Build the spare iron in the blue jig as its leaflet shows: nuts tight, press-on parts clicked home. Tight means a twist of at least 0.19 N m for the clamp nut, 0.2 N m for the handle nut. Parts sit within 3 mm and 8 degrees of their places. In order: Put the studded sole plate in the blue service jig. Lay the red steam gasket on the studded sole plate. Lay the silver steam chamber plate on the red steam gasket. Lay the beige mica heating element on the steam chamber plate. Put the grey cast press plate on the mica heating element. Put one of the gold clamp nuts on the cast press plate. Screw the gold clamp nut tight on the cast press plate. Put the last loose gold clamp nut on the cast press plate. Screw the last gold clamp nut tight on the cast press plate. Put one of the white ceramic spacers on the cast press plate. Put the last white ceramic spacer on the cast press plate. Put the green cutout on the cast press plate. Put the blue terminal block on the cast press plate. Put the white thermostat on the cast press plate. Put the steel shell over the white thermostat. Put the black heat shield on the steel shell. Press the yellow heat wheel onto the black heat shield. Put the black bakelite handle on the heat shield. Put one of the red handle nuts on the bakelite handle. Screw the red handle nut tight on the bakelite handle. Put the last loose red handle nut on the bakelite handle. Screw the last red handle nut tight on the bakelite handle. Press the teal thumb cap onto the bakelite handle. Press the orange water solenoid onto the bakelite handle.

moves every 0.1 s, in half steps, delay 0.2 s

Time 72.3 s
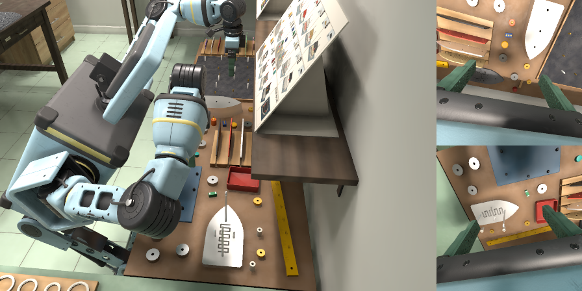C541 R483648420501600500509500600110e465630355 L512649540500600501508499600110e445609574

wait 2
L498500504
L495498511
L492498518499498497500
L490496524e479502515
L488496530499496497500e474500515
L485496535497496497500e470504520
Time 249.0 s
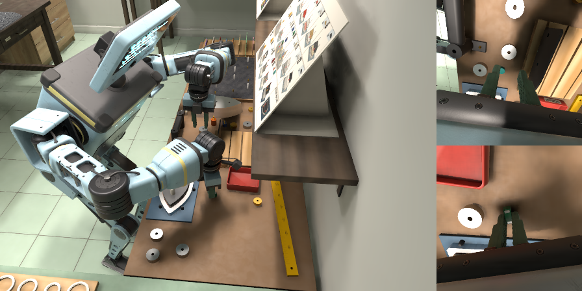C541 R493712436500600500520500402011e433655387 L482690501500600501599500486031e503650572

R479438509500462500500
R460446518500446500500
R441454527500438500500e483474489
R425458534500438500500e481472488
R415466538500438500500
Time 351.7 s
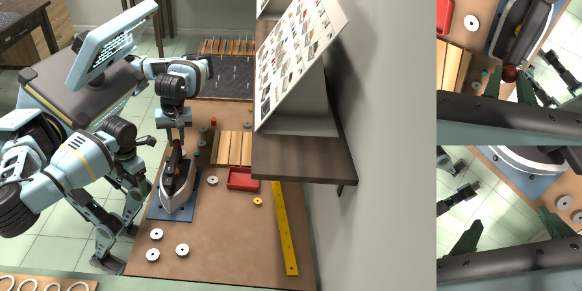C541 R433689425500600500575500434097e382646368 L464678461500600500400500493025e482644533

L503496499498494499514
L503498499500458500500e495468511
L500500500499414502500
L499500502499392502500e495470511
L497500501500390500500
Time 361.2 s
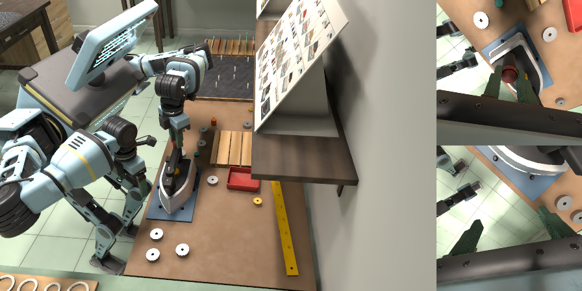C541 R433689425500600500575500434097e382646368 L465678461500600500536500407025e481638535

L498498499499610502500
L498498499497612501500e502506501
L498498499497610501500e498490504
L500498500498608499500
L500498500500576500500
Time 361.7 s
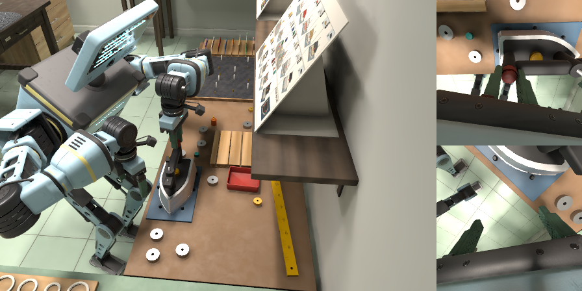C541 R433690425500600500575500434097e382646368 L465678461499600500449499414025e481640535

L500498500500534500500
hold
hold
hold
hold
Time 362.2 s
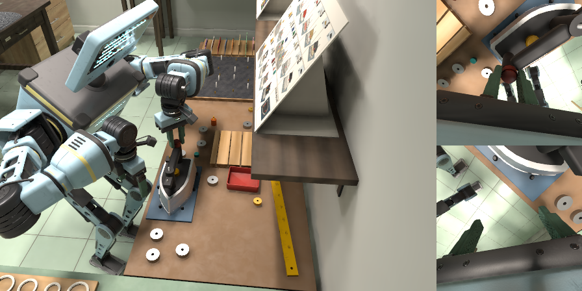C541 R433690425500600500575500434097e382646368 L465678461500600500418499443026e481641534

L499498502
hold
hold
L499498502500502500514
L499496502500502500509
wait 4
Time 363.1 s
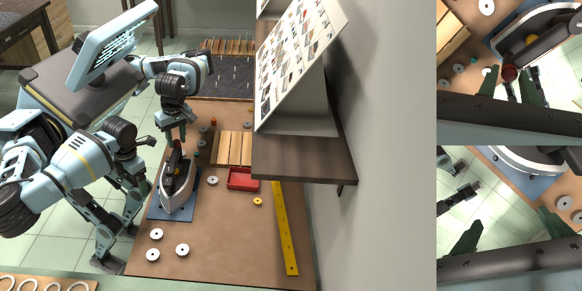C541 R433689425500600500575500434097e382646368 L465678461500600500417499444035e481641534

hold
hold
L500502500
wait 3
L500474500e490460504
L500450504e485444509
L504458532e498464532
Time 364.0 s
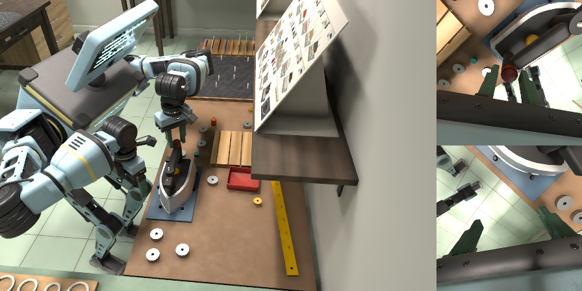C541 R433689425500600500575500434097e382646368 L465676461499600500417499444035e481638535

L509484562e515494558
L514508582e522510576
L513526588e523520585
L512536590e519526588
L513536588e513526588
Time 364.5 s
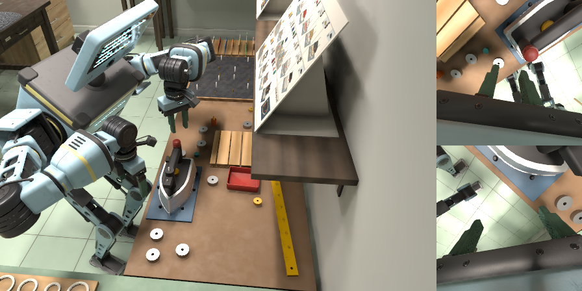C541 R433689425500600500575500434097e382646368 L467673478500600499417499444035e484636551

L513534588e506524589
L513534588
L514534590
L514534590
L513536588
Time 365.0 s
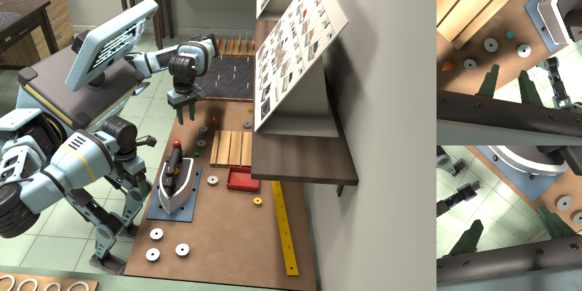C541 R433689425500600500575500434097e382646368 L471684504499600499417499444035e485643576

L512536581503500499500e478528584
L508522549e484512550
L502508516e495504517
Le499498502
L501500498
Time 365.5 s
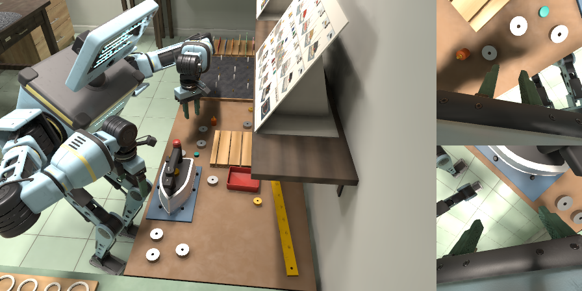C541 R433689425500600500575500434097e382646368 L473690518500600500417500444035e481649593

hold
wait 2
B501498500
B502494500
B504488500
B506481500
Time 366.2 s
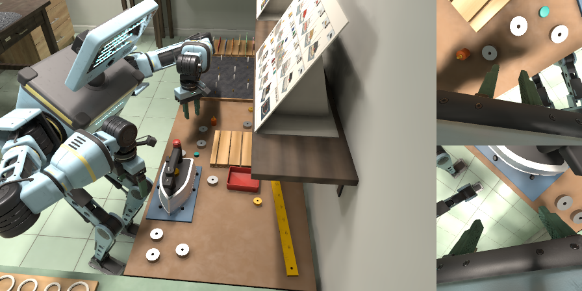C541 R433689425500600500575500434097e382646367 L473690517500600500417500444035e481649592

B508475500
B510471501
B511468501
B512466500
B512466500
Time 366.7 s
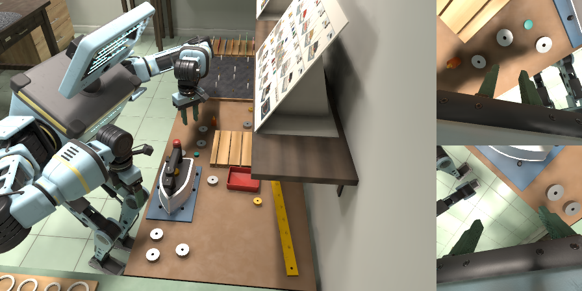C541 R432689412500600500575500434097e381646353 L472690505500600500417500444035e480649578

B511467500
B511468500
B510471500
B508476501
B506482501
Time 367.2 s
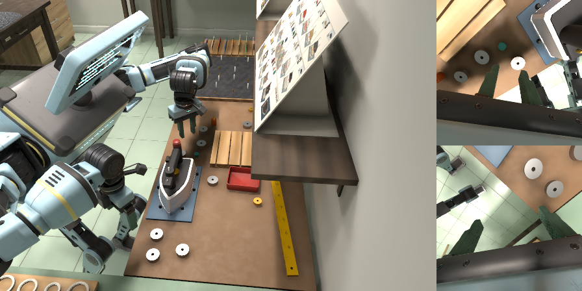C541 R430689393500600500575500434097e379646334 L470689485500600500417500444035e478649559

B504488500
B502494500
hold
hold
hold
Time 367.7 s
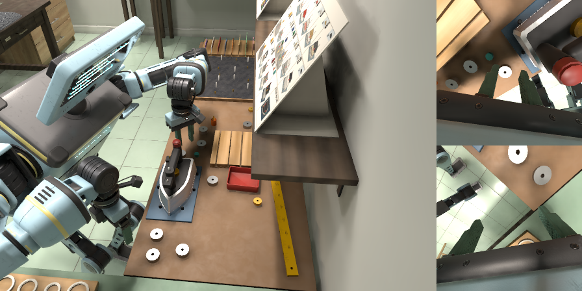C541 R430690385500600500576500435097e379646328 L469690478500600500417500444035e478649553

hold
hold
hold
L531506504503476499505
L564510507504450495500
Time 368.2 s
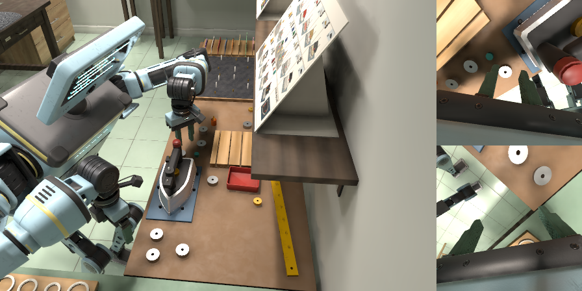C541 R430689385500600500576500435097e379646328 L469690478500600500417500444035e478649553

L581514508505442493500
L588514508505442493500
L591514510506442492500e504500491
L598514510504442491500e504500491
L600514509504446491500e506502485
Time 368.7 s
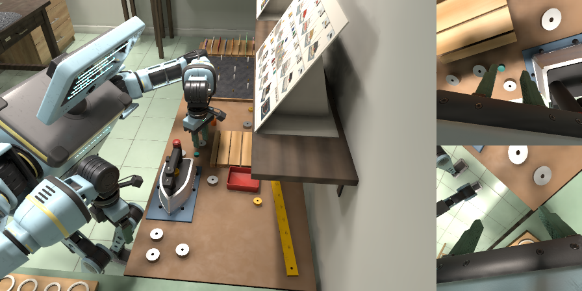C541 R430689385500600500576500435097e379646328 L488693480503600505451506413040e478650552

L602516510504448491500e508504480
L602516510502448490500e509500473
L602516510503450488500
L603516508501450487500
L603520508501448487500
